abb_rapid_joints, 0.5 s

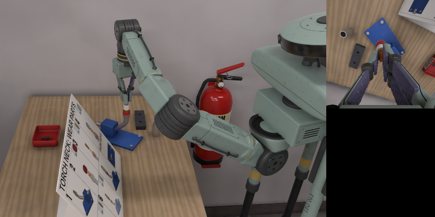R joints -3 120 74 84 -119 -106 -8, 568 -358 194, 0 0 -100, 99 14 0, 7. Torso joints 578. Base. Camera 904 708 863, -35 -77 -54, -93 38 6
MoveAbsJ [-3.0,119.6,74.5,84.4,-119.2,-106.3,-8.0], vmax, fine, tool0;
g_MoveTo 7.4;
Set_torso [578.1];
Set_base [0.0,0.0,0.0];

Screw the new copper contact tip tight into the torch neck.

MoveAbsJ [-2.8,118.9,73.8,84.4,-118.5,-106.9,-3.9], vmax, fine, tool0;
g_MoveTo 4.8;
Set_base [-0.1,0.0,0.0];
